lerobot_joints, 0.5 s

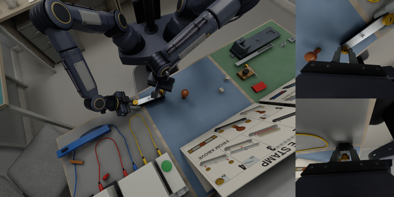R joints 14 39 0 97 21 58 54, 454 -175 20, -11 64 -76, -99 -17 0, 32. L joints -7 53 41 93 -52 69 -143, 431 -37 56, 0 0 -100, -55 -83 0, 24. Torso joints 439. Camera 734 -87 705, -40 -3 -92, 18 98 -12
{"right_j1.pos": 14.3, "right_j2.pos": 38.8, "right_j3.pos": -0.4, "right_j4.pos": 96.8, "right_j5.pos": 21.0, "right_j6.pos": 57.5, "right_j7.pos": 53.5, "right_grip.pos": 29, "left_j1.pos": -7.3, "left_j2.pos": 53.3, "left_j3.pos": 41.0, "left_j4.pos": 93.2, "left_j5.pos": -51.9, "left_j6.pos": 68.6, "left_j7.pos": -143.5, "left_grip.pos": 22, "t1.pos": 439.5}

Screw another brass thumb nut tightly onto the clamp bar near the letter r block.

{"right_j1.pos": 14.3, "right_j2.pos": 38.8, "right_j3.pos": -0.4, "right_j4.pos": 96.7, "right_j5.pos": 21.0, "right_j6.pos": 57.7, "right_j7.pos": 53.5, "right_grip.pos": 20, "left_j1.pos": -7.9, "left_j2.pos": 52.9, "left_j3.pos": 39.9, "left_j4.pos": 93.2, "left_j5.pos": -51.1, "left_j6.pos": 68.2, "left_j7.pos": -138.9, "left_grip.pos": 35, "t1.pos": 439.4}
